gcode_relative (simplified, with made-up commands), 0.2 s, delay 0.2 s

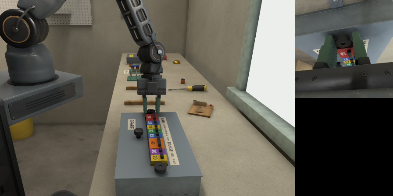R 239 -358 83, -23 -15 -96, 56 -83 -1, 30. Base. Camera -382 -715 404, 80 48 -37, 52 -85 1

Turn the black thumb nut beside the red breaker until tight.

G91 G1 X1.0 Y0.8 Z0.0 A0.0 B0.0 C0.0 S29.5
